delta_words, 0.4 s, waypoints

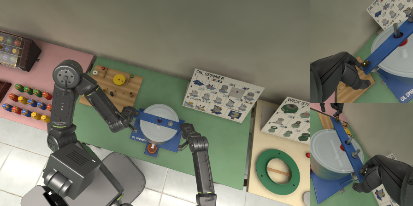R 183 1013 222, 0 100 0, -25 0 97, 20, tips 13 14 104, 13 58 104, 5 37 62, -8 34 56, -17 33 50. L -91 1014 308, 0 100 1, -34 0 -94, 20, tips 13 -14 105, 14 -56 104, 5 -37 62, -8 -34 55, -18 -33 50. Base. Camera 2055, 3 93 36, 100 -3 0

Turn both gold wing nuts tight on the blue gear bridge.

R right 20 away 20 ccw 1 open 3t500500500i500507501m500500501r500500500l500500500 L right 25 away 5 tipaway 0 open 5t500499500i498489501m500500499r500500500l500500500 B500500500
